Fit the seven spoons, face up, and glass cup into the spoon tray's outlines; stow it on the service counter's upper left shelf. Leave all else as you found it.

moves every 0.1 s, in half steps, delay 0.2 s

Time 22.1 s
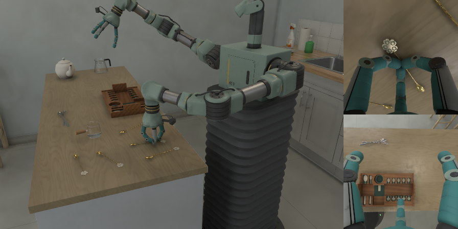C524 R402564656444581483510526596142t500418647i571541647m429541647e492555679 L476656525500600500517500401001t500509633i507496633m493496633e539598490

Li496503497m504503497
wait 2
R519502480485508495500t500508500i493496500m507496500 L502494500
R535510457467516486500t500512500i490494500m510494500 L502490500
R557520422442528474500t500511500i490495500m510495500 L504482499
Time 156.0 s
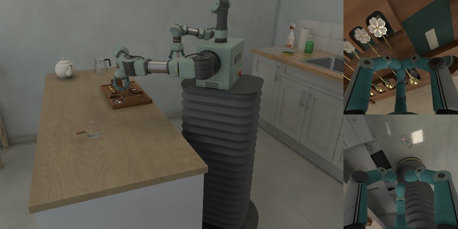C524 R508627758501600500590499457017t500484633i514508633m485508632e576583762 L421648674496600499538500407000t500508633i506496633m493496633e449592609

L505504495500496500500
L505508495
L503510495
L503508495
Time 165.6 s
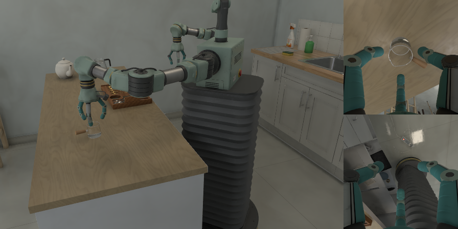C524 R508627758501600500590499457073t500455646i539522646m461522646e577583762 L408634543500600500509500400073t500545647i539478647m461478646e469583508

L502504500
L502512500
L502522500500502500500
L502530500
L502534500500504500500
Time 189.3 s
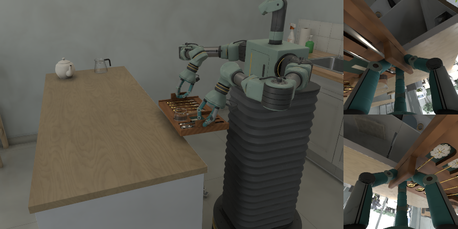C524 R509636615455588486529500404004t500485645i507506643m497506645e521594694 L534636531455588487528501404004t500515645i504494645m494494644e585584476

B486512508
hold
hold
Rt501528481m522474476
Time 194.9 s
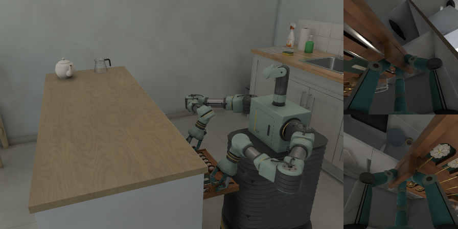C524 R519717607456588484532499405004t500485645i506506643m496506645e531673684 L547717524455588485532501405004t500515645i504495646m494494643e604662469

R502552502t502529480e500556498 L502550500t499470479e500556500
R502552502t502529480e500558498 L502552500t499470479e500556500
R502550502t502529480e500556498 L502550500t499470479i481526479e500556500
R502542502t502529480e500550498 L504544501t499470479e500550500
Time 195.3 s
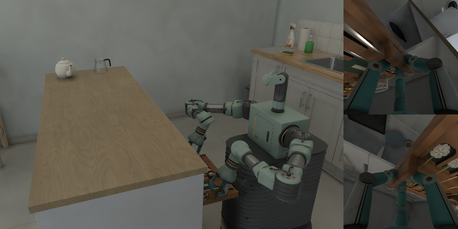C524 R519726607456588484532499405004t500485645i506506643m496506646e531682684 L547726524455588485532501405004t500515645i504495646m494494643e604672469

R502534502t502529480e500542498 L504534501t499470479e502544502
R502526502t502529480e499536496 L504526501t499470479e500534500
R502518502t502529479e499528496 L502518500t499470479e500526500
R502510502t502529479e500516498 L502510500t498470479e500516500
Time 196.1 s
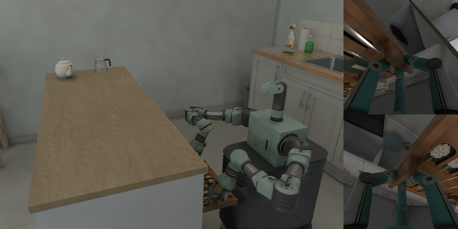C524 R519736607456588484532499405004t500485645i506506643m496506646e531694684 L547736524455588485532501405004t500515645i504495646m494494643e604683469

Rt502529480 Lt498470479
Rt502529480 Lt498470479
R500496500t502529480 Lt498470478
R491498498t502529480 L493498497t498470478
R480500493t502529480 L480500493t498470478
R461504487t502529480 L461504485t498470478
R441506478t502529479e494494489 L441506478t498470478
R419504470t502529479i475483477e492494477 L421504470500500500500t498470478
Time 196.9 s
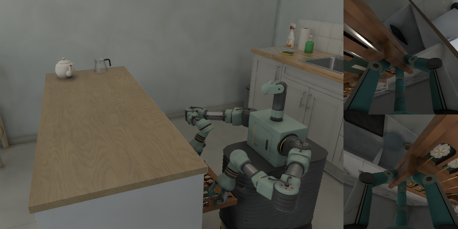C524 R518737607456588484532499405004t500485645i506506643m496505646e531694684 L546736523456588485532501405004t500515645i504495646m494494643e604684469

R402502463t502529479e488494470 L406502463t498470479
R391496459t502529479e487498462 L395498459t498470479
R388498458t502529479 L390498457t498470479
R386496458t502529479 L388496458t498470479
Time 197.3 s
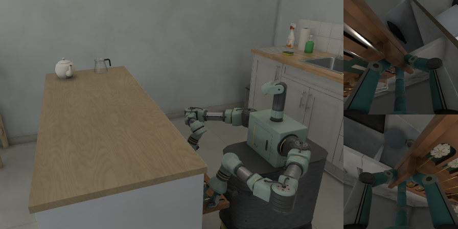C524 R506738603456588484532499405004t500485645i506506643m496505646e530694681 L534738519456589486532501405004t500515645i504495646m494494643e601686471

R386496458500498502500t502529479 L388496458t498470479i482526480
R386496456t502529479 L390496457t498470479
R386496456t502529479 L390496457498498502500t498470479
R386496456t502529479 L388496456t498470479
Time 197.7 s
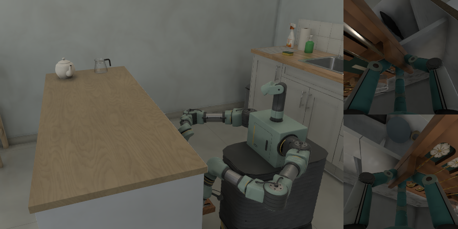C524 R487739596456589484533499406004t500485645i506506643m496505646e527694673 L516739512456589486532501405004t500515645i504495646m494494643e595687475

R388496458t502529479 L390496457t498470479
R397498462t502529479 L397498460t498470478
R408500466t502529479 L410498464t498470478
R422500472t502529479 L423500472t498470478
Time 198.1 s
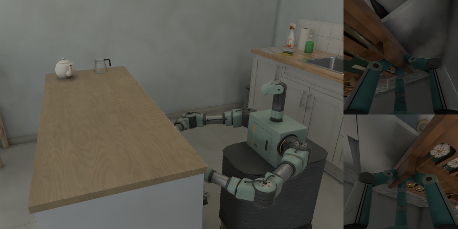C524 R468739589457589484534499406004t500485645i506506643m496505646e525695661 L497739505456589485533501406004t500515645i504495646m495494643e587689483

R434502476t502529479 L436502475t498470478
R450502483t502529479 L452504483t498470478
R465502488t502529479m517473479 L463502487t498470478
R480498493t502529479 L478498492t498470478
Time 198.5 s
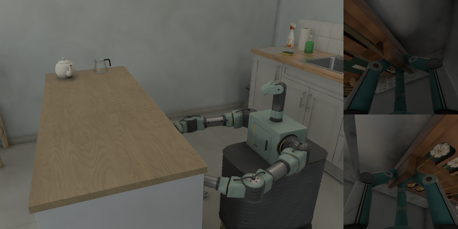C524 R454741583456589484534499406004t500485645i506506643m496505646e525695647 L483741500456589485533501406004t500515645i504495646m495494643e578690492

Rt502529479 Lt498470478
Rt502529479 Lt498470478
Rt502529479 Lt498470478
R502494502t502529479 Lt498470478
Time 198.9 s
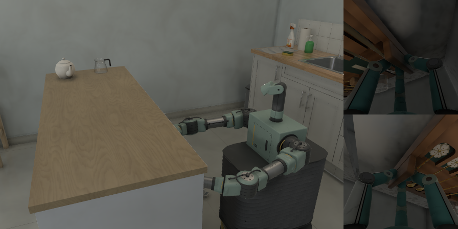C524 R449742582456588484534499406004t500485645i506506643m496505646e525694641 L478742498456589485533501406004t500515645i504495646m495494643e575691497

R502494502500500500500t502529479 L504494501t498469478
Rt502530479 Lt498469478
Rt502530479m517473480 Lt498469478
Rt502530479 Lt498470478
Rt502530479 Lt498469478
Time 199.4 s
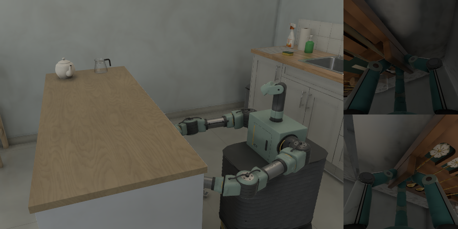C524 R449742582456588484534499406004t500485645i506505643m496505646e525694641 L478742499456588485533501406004t500515645i504495646m495494643e575691497

R504496501t502530479 L504496501t498469478
R504500501t502530479 L504500501t498469478
R504504501t502530479 L504504501t498469478
R502506502t502530479 L504506501t498469478
R503506504t502530479 L504506501t498469478
R503508504t502530479 L504506501t498469478
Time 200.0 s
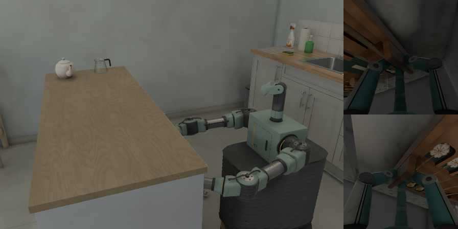C524 R449743581456588484534499406004t500485645i506505643m496505646e525695641 L478743498456588485533501406004t500515645i504495646m495494643e575691497

R505508503t502530479 L504508501t498469478
R504494501500500500500t502530479 L504494501500500500500t498469478i483526480
Rt502530479 Lt498469478
R502494502t502530479 Lt498469478
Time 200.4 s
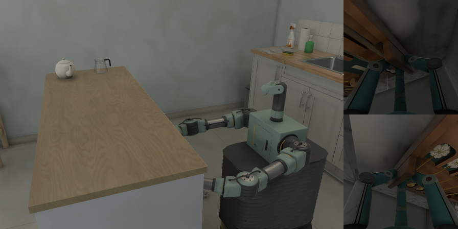C524 R449744582456588483534499406004t500485645i505505642m496505646e525696641 L478744499455588485533501406004t500515645i504495646m495494643e575692497

Rt502530479 Lt498469478
Rt502530479 Lt498469478
Rt502530479 Lt498469478
Rt502530479 Lt498469478
R502494502500502500500t502530479 Lt498469478
R502498502t502526483i478486482m519480483 L502498500t499473482i481520483m523515480
Rt501512494i490493493m507490494 Lt499488494i492509495m510507493
Rt500499500i501500500m499500500 Lt500501500i501500500m499500500
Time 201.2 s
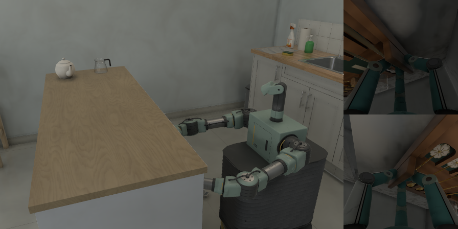C524 R449744582456588483534499406004t500485645i505505643m496505646e525696641 L478744499456588485533501406004t500515645i505495646m495494643e575692497

Rt500498500i501501500m498500500 Lt500502500i502500500m499499500
Rt500497500i502501500m498501500 Lt500503500i503499500m498499500
Rt500497500i503501500m497501500 L502500502500500498500t500503499i503499499m497499499
Rt500490500i510504501m485506499 Lt500510500i515493499m488495501
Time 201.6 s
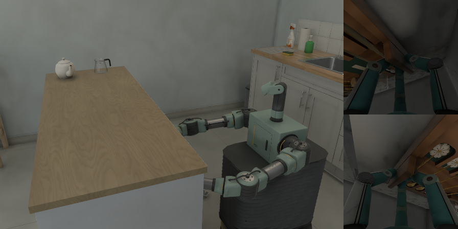C524 R449744582456588484534499406008t500482645i507507643m494507647e525696640 L478744499455588485533501406009t500517646i506493647m493493644e575692497

Rt500492501i514506502m481507499 L502498502t500508501i518493499m485494502
Rt500496501i511504503m485506500 Lt500504501i514495500m488496502
Rm494502501 Li505499501m495498502
Rm500500501
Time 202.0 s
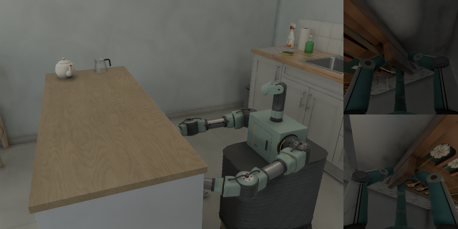C524 R448744582456588484534499406027t500474646i516510644m483511646e525696640 L478744498456589485533500406029t500526646i517488646m483489645e574692498

Lm500500501
hold
R504496501i501500500 L504494501
R507492503 L507492503
R513486504 L513486504
R518480507 L520482507
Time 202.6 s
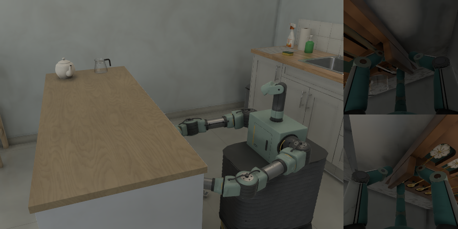C524 R449744582456588484534499406035t500474647i522512646m477513647e525696640 L478744499456589485533500406036t500526646i523487647m478487647e574692498

R530480511 L530480511
R546482516 L546482516
R563486521 L561486521
R574490527 L574488525
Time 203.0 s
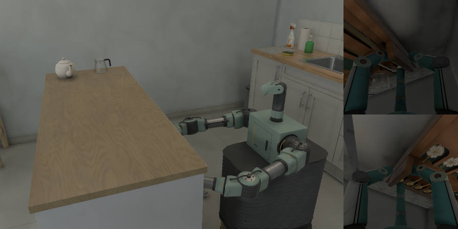C524 R451742582456588484533499406036t500474647i522512647m477513647e525695644 L480742499456589485533500406036t500526646i522487647m478487647e576691495

R581492530 L580490528
R585492531 L587490531
R598488535 L598488535
R615482539 L613482540
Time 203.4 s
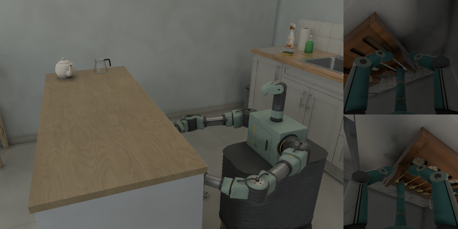C524 R461740586456588484533499406036t500474647i522512647m477513647e525695655 L491740503456588485533500406036t500526646i522487647m478487647e583690486

R630478545 L629476547
R641474549 L640472551
R646472550 L646472552
R646472552 L646472552
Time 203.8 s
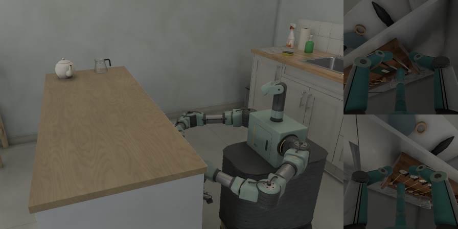C524 R479738592456588484533499406036t500474647i522512647m477513647e526695668 L508738509456588485533500406036t500526646i522487647m478487647e592688478

R628474545 L630476545
R607478537 L607480537e528478485
R570486524 L570486524
hold
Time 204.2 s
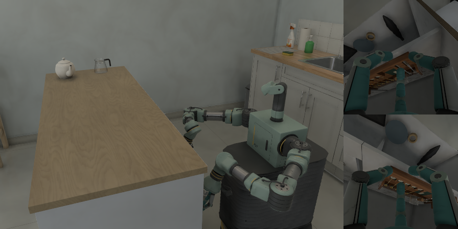C524 R502734599455588483533499406036t500474647i522512647m477513647e529692679 L531734517455588485533501406036t500526646i522487647m478487647e601685471

L513496506
hold
hold
hold
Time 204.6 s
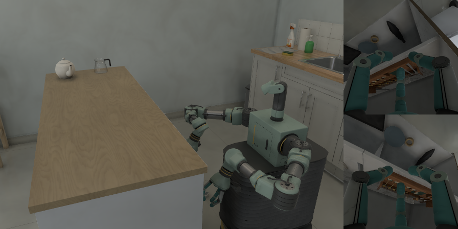C524 R510733602456588484534499406036t500474647i522512647m477513647e529690681 L540732520456588485533500406036t500526646i522487647m478487647e604683470

hold
hold
R500496502 L498498502
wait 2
L500498502
hold
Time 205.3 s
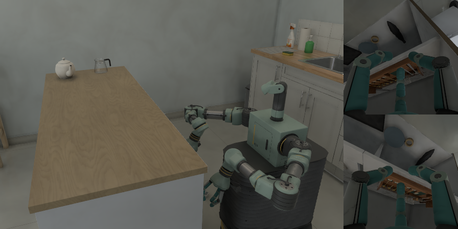C524 R510733602456588484534499406036t500474647i522512647m477513647e529690681 L539732520456589485533500406036t500526646i522487647m478487647e603683470

hold
hold
hold
hold
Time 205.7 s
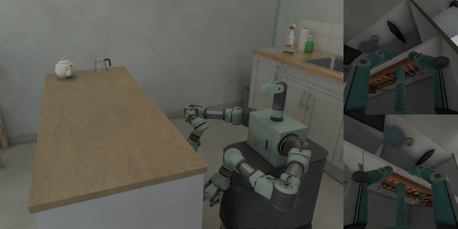C524 R510733603456588484534499406036t500474647i522512647m477513647e529690681 L539732520456589485533500406036t500526646i522487647m478487647e603683470

hold
hold
hold
hold
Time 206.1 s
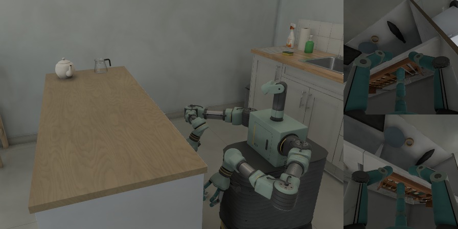C524 R510733603456588484534499406036t500474647i522512647m477513647e529690681 L539732520456589485533500406036t500526646i522487647m478487647e603683470

done
